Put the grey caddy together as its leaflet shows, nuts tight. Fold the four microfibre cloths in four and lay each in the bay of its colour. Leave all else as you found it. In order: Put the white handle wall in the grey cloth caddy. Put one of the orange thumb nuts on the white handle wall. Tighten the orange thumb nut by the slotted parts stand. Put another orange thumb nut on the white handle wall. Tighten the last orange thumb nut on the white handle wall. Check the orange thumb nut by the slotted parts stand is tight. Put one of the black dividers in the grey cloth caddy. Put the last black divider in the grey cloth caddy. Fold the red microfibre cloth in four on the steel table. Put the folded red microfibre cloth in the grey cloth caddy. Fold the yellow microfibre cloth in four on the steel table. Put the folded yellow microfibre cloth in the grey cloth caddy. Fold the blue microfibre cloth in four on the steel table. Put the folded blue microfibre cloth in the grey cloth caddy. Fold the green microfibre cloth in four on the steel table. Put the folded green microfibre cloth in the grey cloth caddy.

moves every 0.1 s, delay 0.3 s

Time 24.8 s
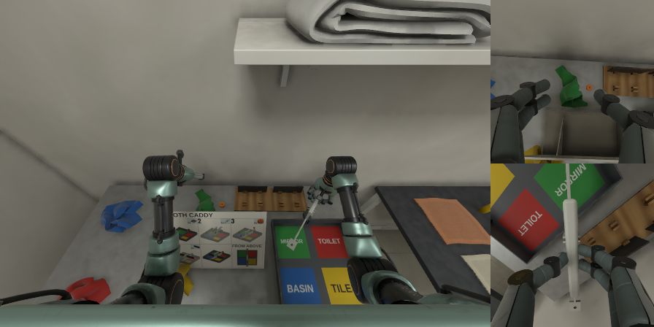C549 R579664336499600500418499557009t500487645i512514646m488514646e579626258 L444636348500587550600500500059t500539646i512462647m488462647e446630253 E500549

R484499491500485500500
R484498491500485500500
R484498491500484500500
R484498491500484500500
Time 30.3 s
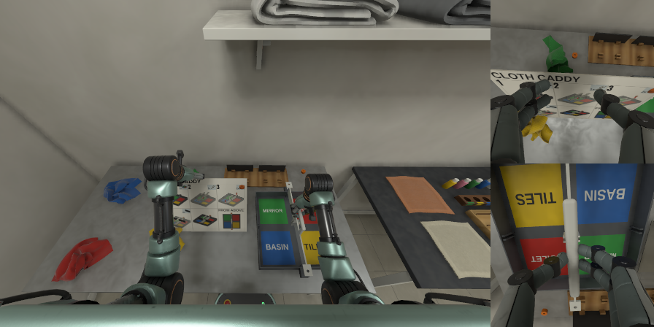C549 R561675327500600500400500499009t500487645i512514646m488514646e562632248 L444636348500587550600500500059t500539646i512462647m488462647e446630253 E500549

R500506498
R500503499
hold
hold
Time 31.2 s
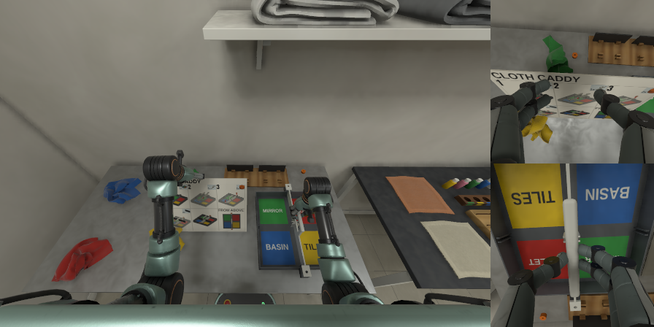C549 R561679327500600500400500499009t500487645i512514646m488514646e562632247 L444636348500587550600500500059t500539646i512462647m488462647e446630253 E500549

R500504499
R499504499
R499503499
R500504499
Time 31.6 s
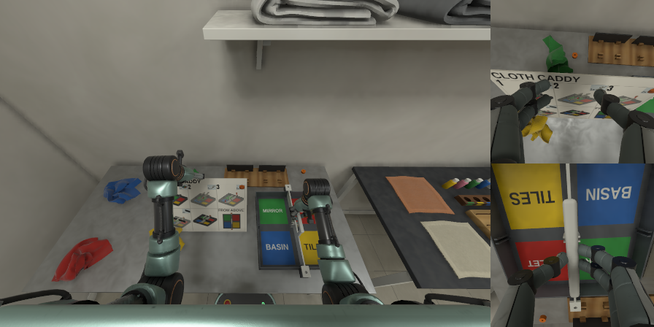C549 R562681326500600500400500499009t500487645i512514646m488514646e562632247 L444636348500587550600500500059t500539646i512462647m488462647e446630253 E500549

R500504499
R500503499
R500501499
hold
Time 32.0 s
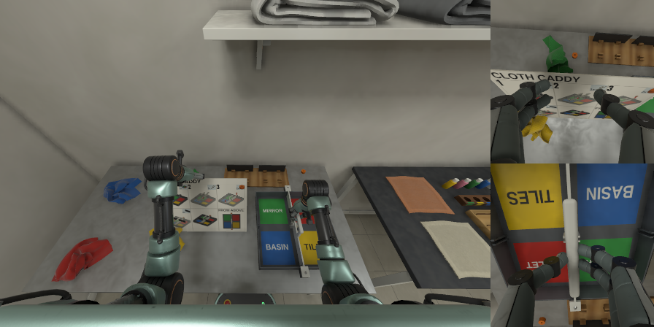C549 R562684326500600500400500499009t500487645i512514646m488514646e562632247 L444636348500587550600500500059t500539646i512462647m488462647e446630253 E500549

hold
hold
R500499499
R500500499
R499501499
R499502499
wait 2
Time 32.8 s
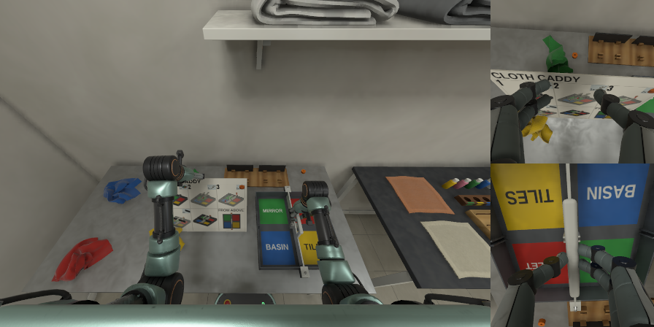C549 R562684327500600500400500499009t500487645i512514646m488514646e562632247 L444636348500587550600500500059t500539646i512462647m488462647e446630253 E500549

hold
R500502499t500514494i500488495m500488495
Rt500501500i500499500m500499500
Rt500499500i500501500m500501500
Rt500498500i500503500m500503500
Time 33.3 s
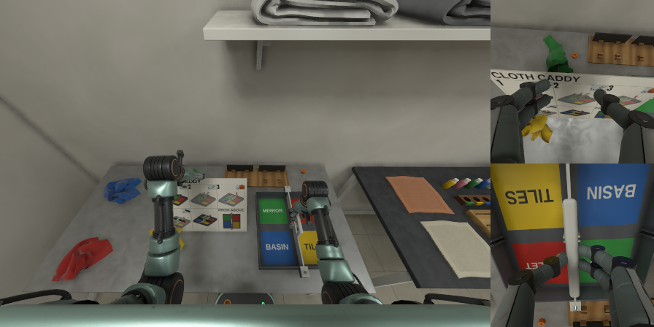C549 R562685327500600500400500499010t500487645i512514646m488514646e562632247 L444636348500587550600500500059t500539646i512462647m488462647e446630253 E500549

Rt500497499i500504500m500504500
Rt500492500i500509500m500508500
Rt500481499i500516500m500516500
Rt500484500
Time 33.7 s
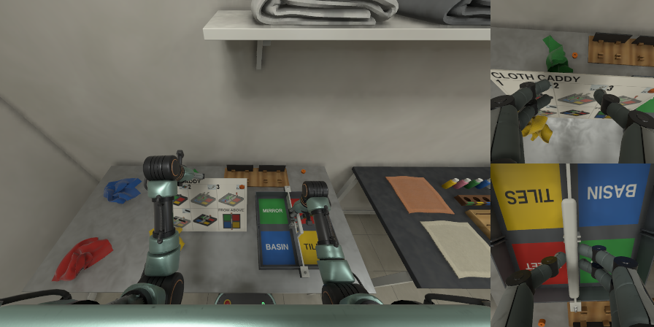C549 R562685327500600500400500499016t500483645i512516646m488516646e562632247 L444636348500587550600500500059t500539646i512462647m488462647e446630253 E500549

Rt500491500
Rm500504500
hold
hold
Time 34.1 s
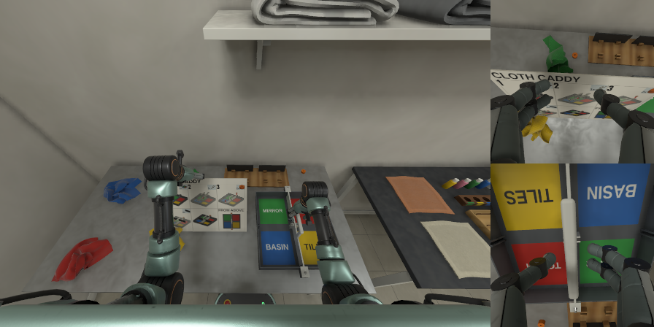C549 R562685327500600500400500499047t500467645i512531646m488531646e562632247 L444636348500587550600500500059t500539646i512462647m488462647e446630253 E500549

R500486499t500499500i500501500m500501500 L499494499501500500500
R501473500 L499488500503500500500
R509464501 L498483501504500500500
R519463502 L497481501505500500500
R531470505500501500500 L497480501505500500500
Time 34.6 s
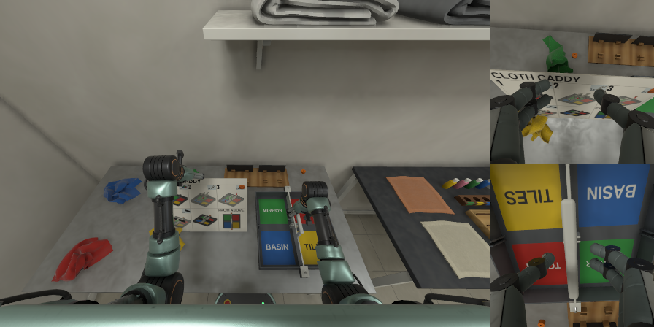C549 R562682327500600500400500499048t500467645i512532646m488532646e562632247 L443635348500586551600500500059t500539646i512462647m488462647e446630253 E500549

R540477507500503500500 L498480501505500500500
R547487508499507500500 L499480501505500500500
R548493508499510500500 L498480501505500500500
R549496509500511500500 L497480501504500500500
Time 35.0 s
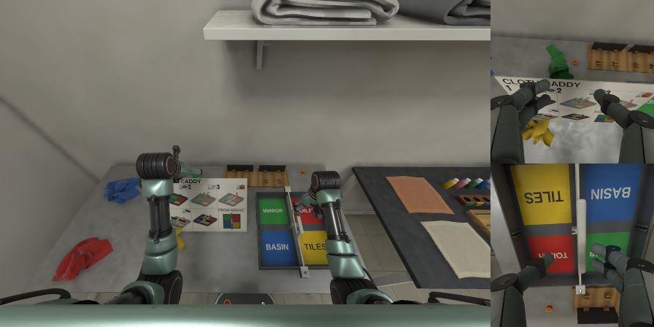C549 R571669329500600501400500500049t500466645i512533646m488532646e575629251 L443627349500583556600500500059t500539646i512462647m488462647e445630255 E500549

R548496508501511500500 L496480501504500500500
R549496508501511500500 L496480501505500500500
R548497508500511500500 L497480501505500500500
R549496509500511500500 L497480501505500500500
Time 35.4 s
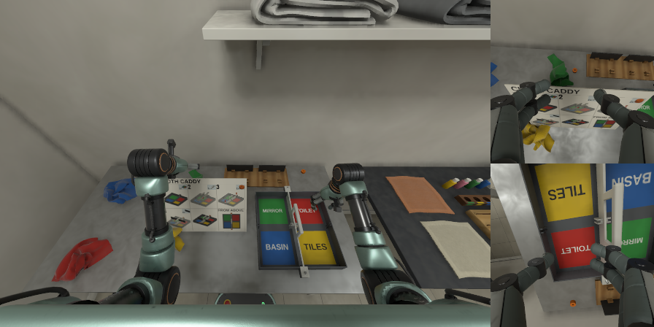C549 R590666332500600500401500513049t500466645i512533646m488532646e592622254 L441619350500579561600500500059t500539646i512462647m488462647e442629258 E500549

R548496508500511500500 L497481501505500500500
R539497506500509499500 L497484500504500500500
R529497504501507499500 L497488500503500500500
R516498502 L498492499
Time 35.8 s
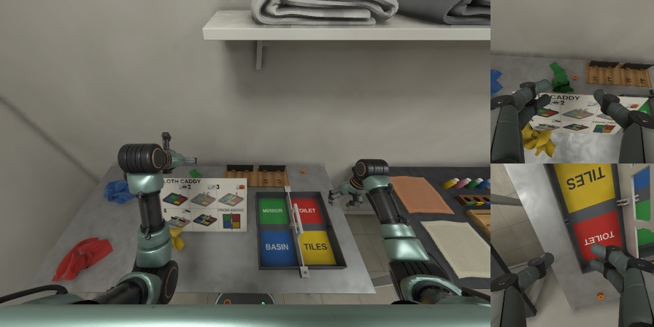C549 R608665336500600500404500527049t500466645i512533646m488532646e602616257 L441612351500575566600500500059t500539646i512462647m488462647e441628260 E500549

hold
R499499498500500500500
hold
hold
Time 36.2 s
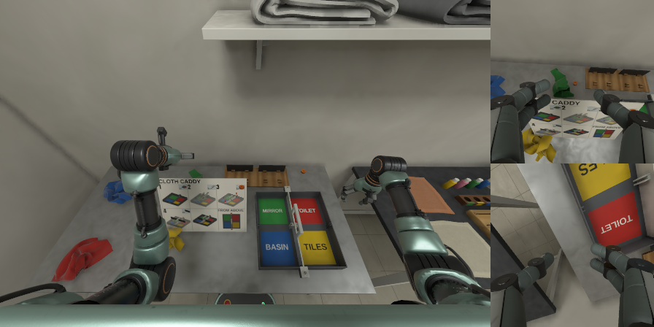C549 R621665338500600500407500537049t500466645i512533646m488532646e607611260 L440607351500572569600500500059t500539646i512462647m488462647e439628261 E500549

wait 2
B502497504
R499498499 B508489516
B518478532
L502500502 B528467548
B535459560
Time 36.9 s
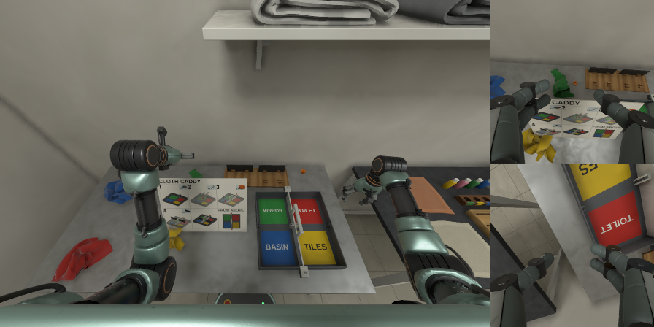C549 R621665338500600500407500537049t500466645i512533646m488532646e608611262 L440607351500572569600500500059t500539646i512462647m488462647e441628262 E500549

B540454568
B542452571
B539455567
B533461559
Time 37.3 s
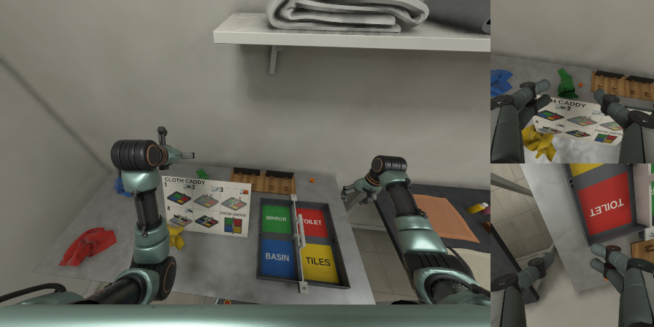C549 R621665339500600500407500537049t500466645i512533646m488532646e609611266 L440607352500572569600500500059t500539646i512462647m488462647e441628263 E500549

B527468549
B517480531
B508491515
hold
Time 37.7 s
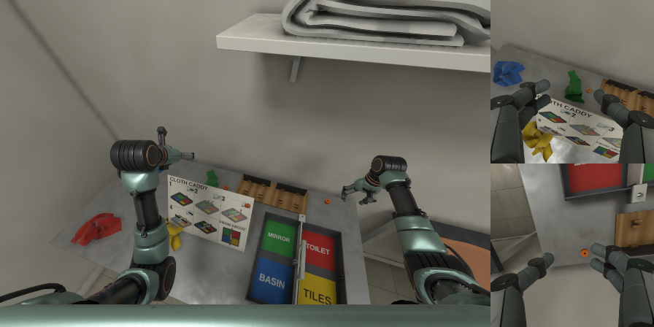C549 R620665338499600500407500537049t500466645i512533646m488532646e606611261 L439607351500572569600500500059t500539646i512462647m488462647e438628260 E500549

hold
hold
hold
hold
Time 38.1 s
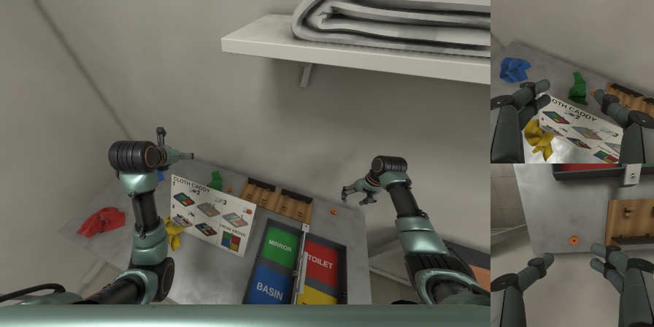C549 R620665337500600500407500537049t500466645i512533646m488532646e606611258 L439607350500572569600500500059t500539646i512462647m488462647e438628260 E500549

hold
hold
hold
hold
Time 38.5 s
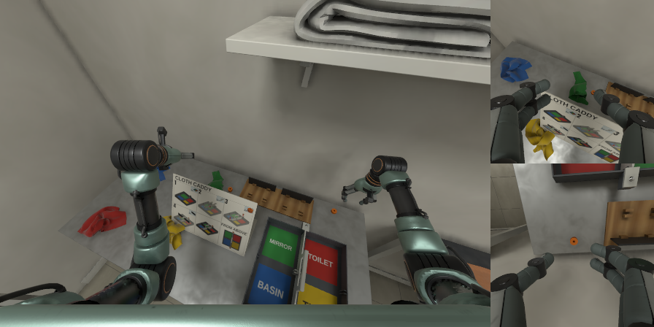C549 R621665338500600500407500537049t500466645i512533646m488532646e607611260 L440607351500572569600500500059t500539646i512462647m488462647e439628262 E500549

hold
R499501499 L499501499
R499506500e499507502 L500506500e500506501
R499513500e499515502 L499514500e500514502
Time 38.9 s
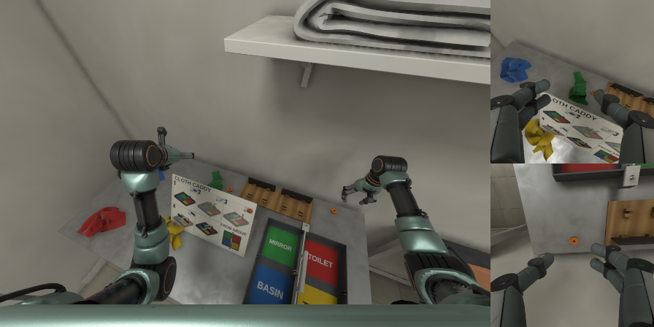C549 R621665338500600500407500537049t500466645i512533646m488532646e607611260 L440607351500572569600500500059t500539646i512462647m488462647e440628262 E500549

R499520499e499521502 L499521499e500521501
R499525499e498523501 L499525499e500523497
R499525499e498523501 L499526498e501523496
R499522499e499522501 L499523498e500522499
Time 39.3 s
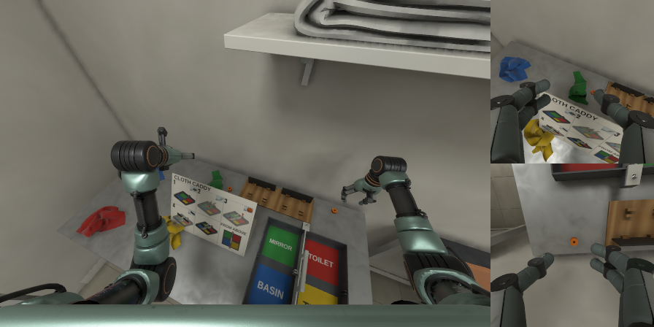C549 R621665338500600500407500537049t500466645i512533646m488532646e607613260 L440608351500572569600500500059t500539646i512462647m488462647e439629261 E500549

R499520499e499522501 L499521498e500522501
R499521499e499522501 L499521499e500522501
R500520499e499522501 L499521499e500522501
R499519499e500521501 L499520499e500521502
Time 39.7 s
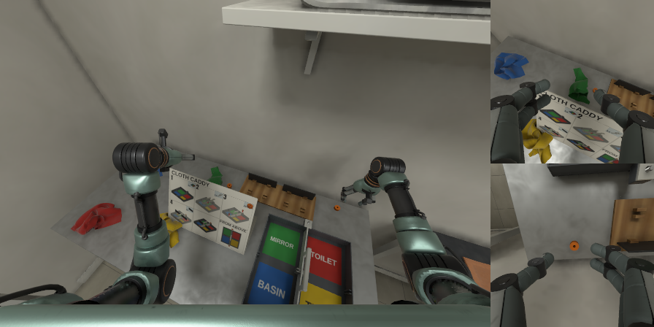C549 R621667338500600500407500537049t500466645i512533646m488532646e606612260 L440609351500572569600500500059t500539646i512462647m488462647e440628260 E500549

R499519499e500522501 L499520499e500521502
R499520499e499522501 L499520499e500522502
R500518499e500522501 L499518499e500521504
R499511499e501517501 L499511499e500516506
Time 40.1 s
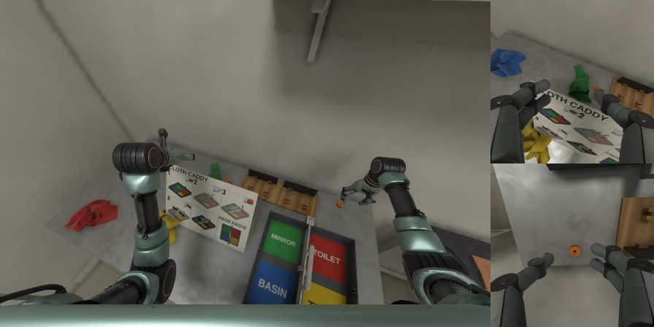C549 R621666338500600500407500537049t500466645i512533646m488532646e606613260 L440609351500572569600500500059t500539646i512462647m488462647e440629260 E500549

hold
hold
hold
hold
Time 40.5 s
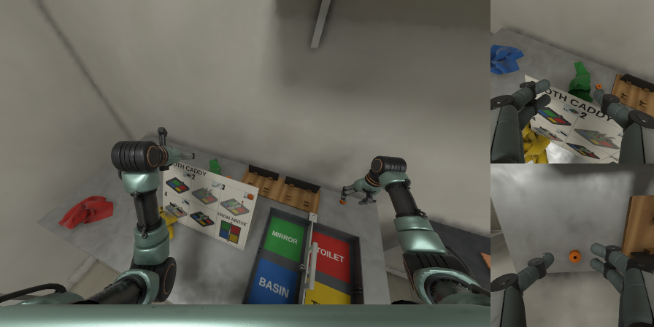C549 R621665338500600500407500537049t500466645i512533646m488532646e607611260 L440607351500572569600500500059t500539646i512462647m488462647e439628262 E500549

hold
R501503502
R501507505500499500500t500508499i500494500m500494500 L499500499
R502510508t500503500i500497500m500498500
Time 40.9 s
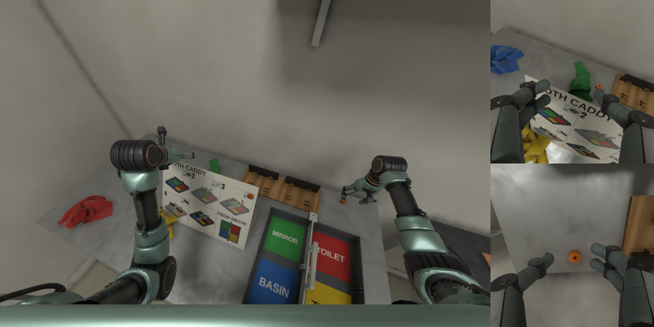C549 R621665338500600500407500537049t500466645i512533646m488532646e607611260 L440607351500572569600500500059t500539646i512462647m488462647e440628262 E500549

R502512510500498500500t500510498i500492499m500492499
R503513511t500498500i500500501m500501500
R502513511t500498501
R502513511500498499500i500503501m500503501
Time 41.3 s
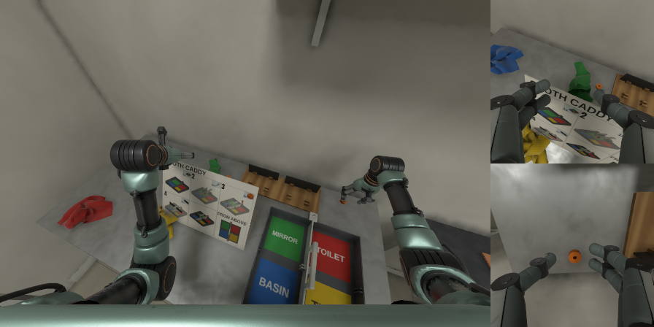C549 R622668341499600500407499536042t500470645i512529646m488529646e604612264 L440607351500572569600500500059t500539646i512462647m488462647e439628262 E500549

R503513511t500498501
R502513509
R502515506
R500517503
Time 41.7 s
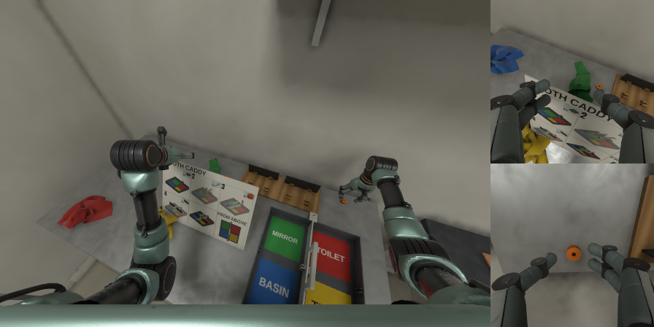C549 R623674346500600499406500533043t500469645i512529647m488530646e600611270 L440607351500572569600500500059t500539646i512462647m488462647e439628262 E500549

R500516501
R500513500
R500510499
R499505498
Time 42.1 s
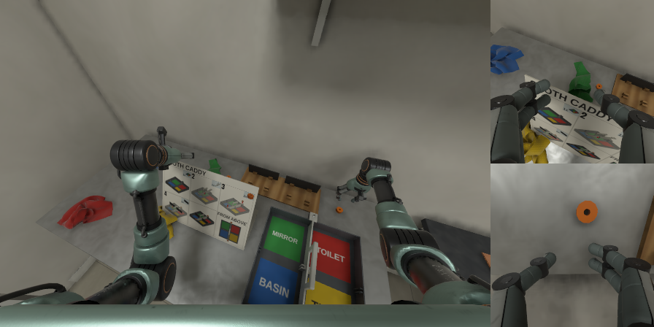C549 R624681348500600499406500533044t500469646i512530647m488530647e597609275 L440607351500572569600500500059t500539646i512462647m488462647e439628262 E500549

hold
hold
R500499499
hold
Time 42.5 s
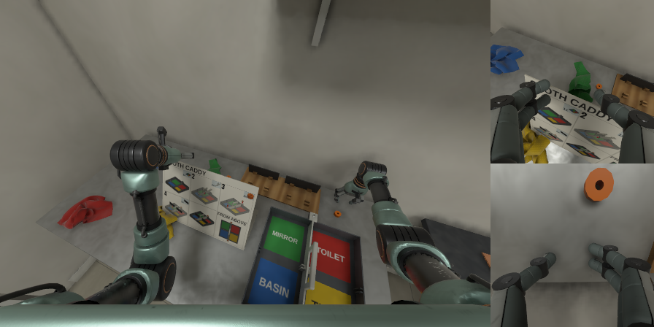C549 R624685348500600500406500533044t500469646i512530647m488530647e596609275 L440607351500572569600500500059t500539646i512462647m488462647e439628261 E500549

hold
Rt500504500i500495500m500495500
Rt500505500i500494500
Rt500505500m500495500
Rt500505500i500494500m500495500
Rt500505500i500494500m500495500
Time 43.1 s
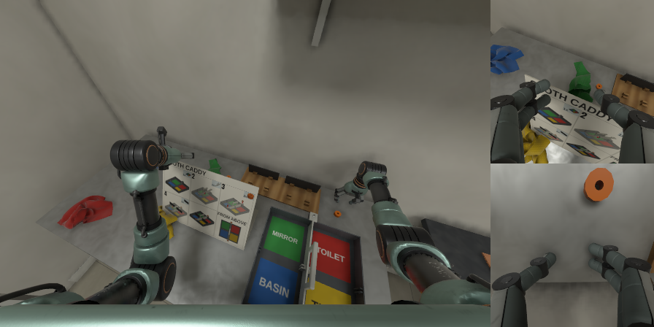C549 R624685348500600500406500533040t500471646i512528647m488528647e596609276 L440607351500572569600500500059t500539646i512462647m488462647e440628262 E500549

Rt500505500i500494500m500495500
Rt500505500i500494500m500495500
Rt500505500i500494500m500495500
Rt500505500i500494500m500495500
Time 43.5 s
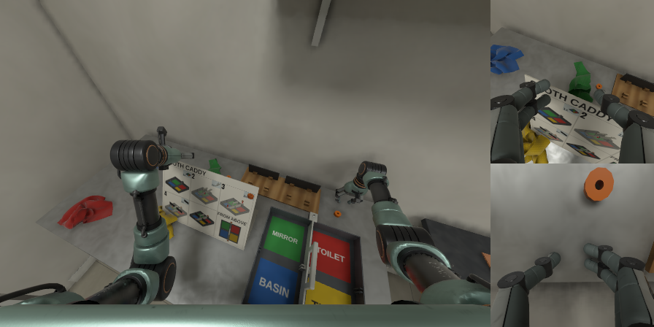C549 R624685348500600500406500533028t500477646i512521647m488522647e596609275 L440607351500572569600500500059t500539646i512462647m488462647e439628262 E500549

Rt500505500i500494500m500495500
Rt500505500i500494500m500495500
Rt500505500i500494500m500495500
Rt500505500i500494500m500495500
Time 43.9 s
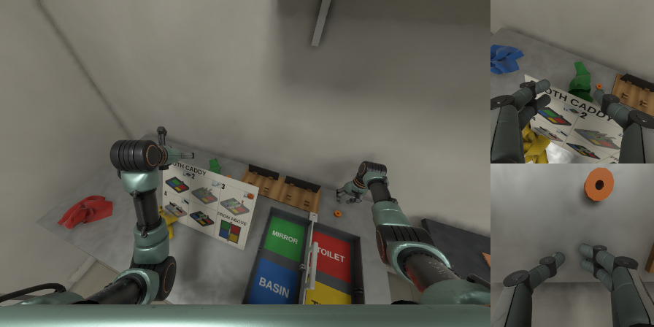C549 R624685348500600500406500533016t500483645i512515647m488517647e596609275 L440607351500572569600500500059t500539646i512462647m488462647e439628262 E500549

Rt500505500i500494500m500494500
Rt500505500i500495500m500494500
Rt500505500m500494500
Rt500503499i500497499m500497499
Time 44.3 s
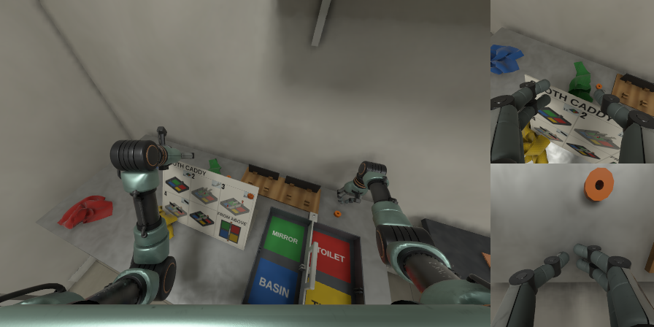C549 R624685348500600500406500533004t500489645i512508647m488511647e597609275 L440607351500572569600500500059t500539646i512462647m488462647e440628262 E500549

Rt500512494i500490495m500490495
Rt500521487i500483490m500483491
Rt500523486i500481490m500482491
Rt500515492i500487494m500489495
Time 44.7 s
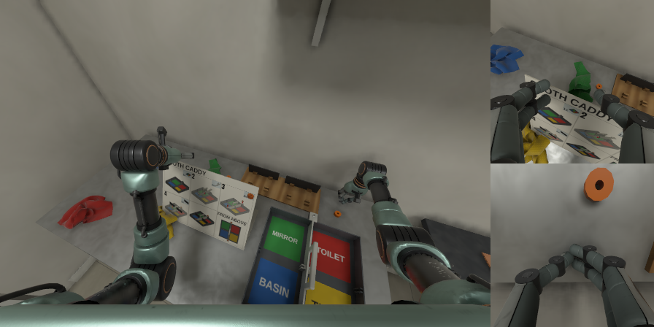C549 R624685348500600500406500533000t500494645i512504647m488505646e596609275 L440607351500572569600500500059t500539646i512462647m488462647e439628262 E500549

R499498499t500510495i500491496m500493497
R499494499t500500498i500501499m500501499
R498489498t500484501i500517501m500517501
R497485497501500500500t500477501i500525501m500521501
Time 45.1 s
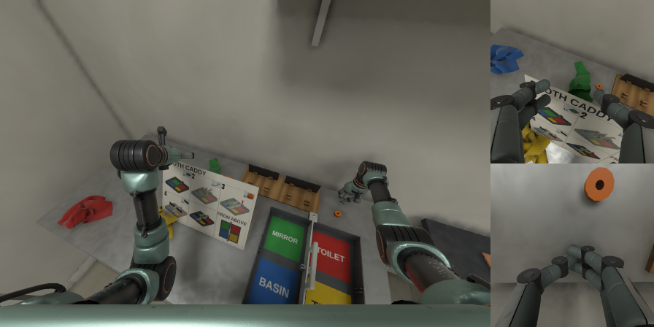C549 R624685348500600500406500533000t500498643i512501645m488502645e596609275 L440607351500572569600500500059t500539646i512462647m488462647e439628262 E500549

R495485495t500473502i500522501m500526502
R492489491500501500500t500482501i500518500
R489493487500502500500t500491501
R487495484500503500500i500505500m500504500
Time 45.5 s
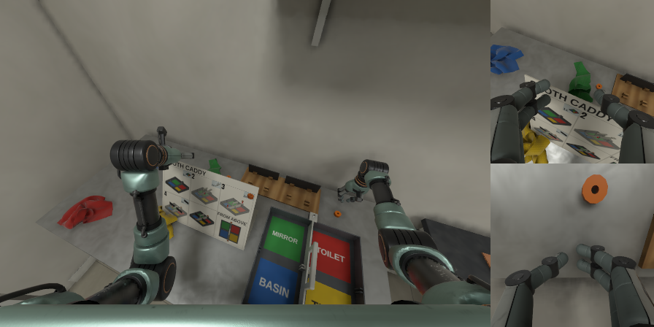C549 R623680348500600500406500533027t500477645i512521646m488521646e598611272 L440607351500572569600500500059t500539646i512462647m488462647e439628261 E500549

R488495484t500500501m500501500
R487496484500502501500t500501500
R487496485500502501500
R487496485500503500500
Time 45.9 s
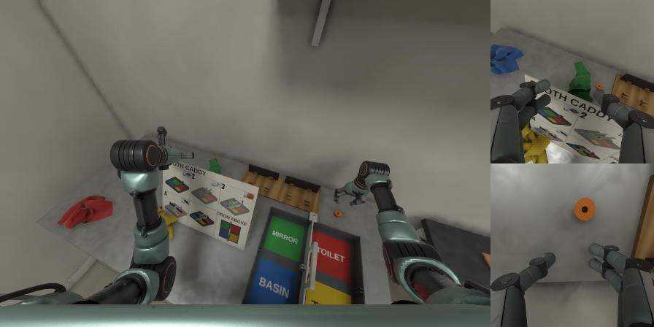C549 R618678342500600501407500536045t500468646i512530646m488530647e599614265 L440607351500572569600500500059t500539646i512462647m488462647e439628262 E500549

R488496485
R488498485500502500500
R489501486
R490503488
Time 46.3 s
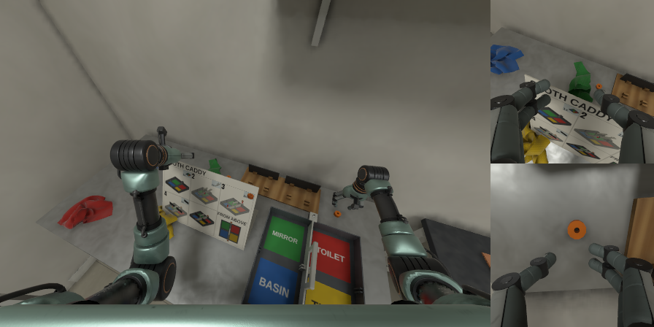C549 R613677336500600501408500539044t500469645i512530646m488530647e600617257 L440607351500572569600500500059t500539646i512462647m488462647e439628262 E500549

R493503491
R495502495
hold
R499499499
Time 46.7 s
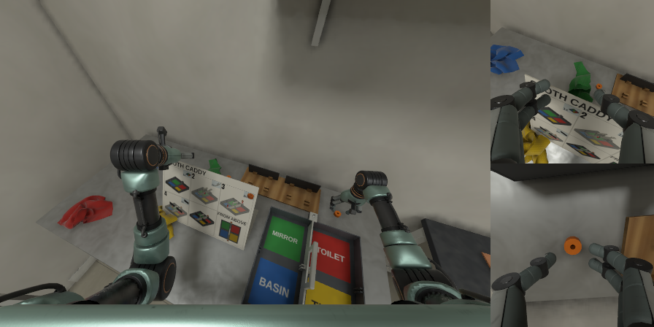C549 R610678332500600501408500540044t500469645i512530646m488530647e601619252 L440607351500572569600500500059t500539646i512462647m488462647e439628262 E500549

hold
R500499499t500503500i500497500m500497500
R500503499t500507498i500495499m500494499
R500507499500501500500t500502500i500498500m500497500
R500510499t500508498i500494499m500494499
R500510499499501500500t500498501i500500501m500500501
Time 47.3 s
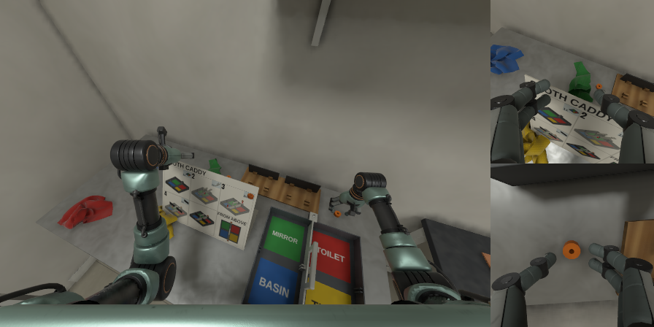C549 R609679332500600501408500540042t500470645i512529646m488529647e600619252 L440607351500572569600500500059t500539646i512462647m488462647e439628262 E500549

R500510499
R500509499
Rm500501500
hold
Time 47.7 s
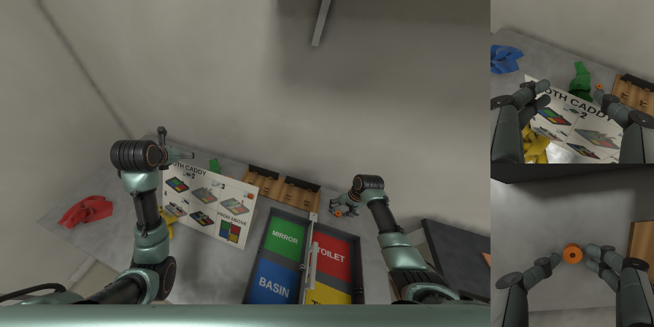C549 R610682331500600500409500541032t500476644i512525646m488525646e599619253 L440607351500572569600500500059t500539646i512462647m488462647e439628262 E500549

Rm500501500
Rm500501500
Rt500504500i500496500m500496500
Rt500505500i500495500m500495500
Ri500495500
Rt500505500i500495500m500495500
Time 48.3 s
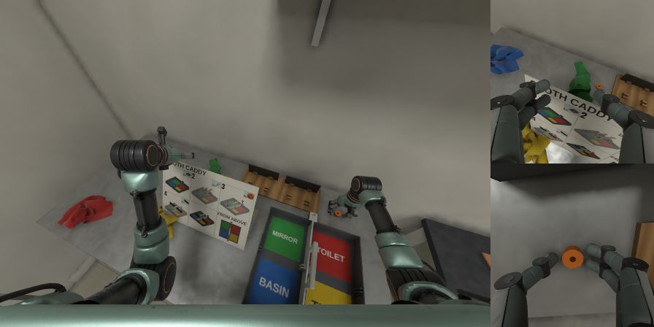C549 R610685332500600500409500541037t500472645i512527647m488526647e598620253 L440607351500572569600500500059t500539646i512462647m488462647e440628262 E500549

R500500499t500505500i500495500m500495500
Rt500505500i500495500m500495500
Rt500505500i500495500m500495500
Rt500499500i500495500m500499500
